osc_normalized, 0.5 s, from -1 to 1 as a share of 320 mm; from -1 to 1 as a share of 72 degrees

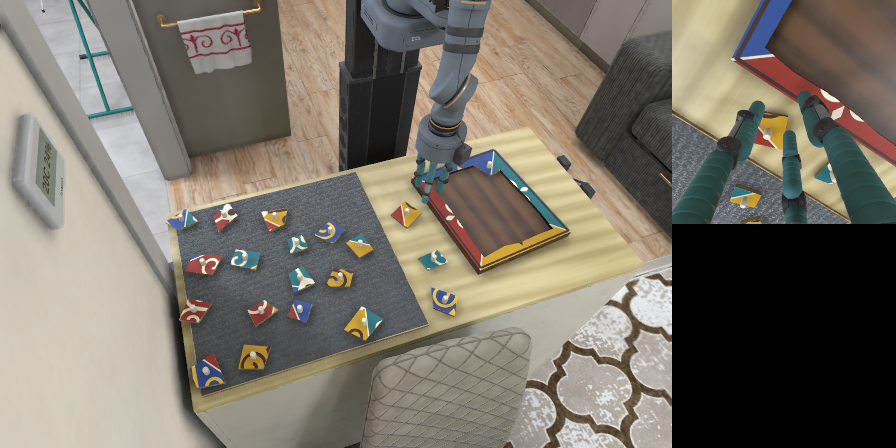R 510 -123 68, 0 0 -100, 12 99 0, 44. Base. Camera 1136 -566 921, -56 19 -81, 31 95 0

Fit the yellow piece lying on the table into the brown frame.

[0.040, -0.150, -0.041, -0.002, 0.000, 0.079, 0.31, 0.000, 0.000, 0.000]
